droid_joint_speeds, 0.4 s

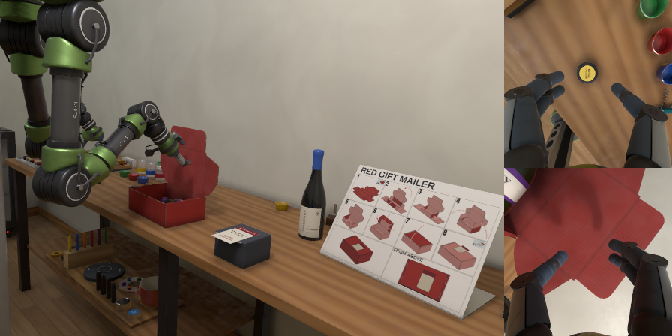R joints -25 -12 137 -20 -89 -34, 499 -57 240, 80 46 -39, -4 68 73, 61, tips 0 -39 145, 12 38 147, -12 39 147. L joints 53 11 104 39 -96 104, 428 576 123, 10 18 -98, 87 -50 0, 69, tips 0 44 146, 12 -42 147, -12 -43 147. Torso joints 669. Base. Camera -256 -1222 463, 67 72 -19, 74 -67 7

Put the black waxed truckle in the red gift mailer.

[0.32, 0.01, 0.02, 0.56, -0.14, 0.96, 0.52, 0.000, 0.000, 0.000, 0.000, 0.000, 0.000, 0.000, 0.000, 0.000, 0.00, 0.00, 0.00, 0.00, 0.00, 0.00, 0.45, 0.000, 0.000, 0.000, 0.000, 0.000, 0.000, 0.000, 0.000, 0.000, 0.000, 0.000, 0.000, 0.000]
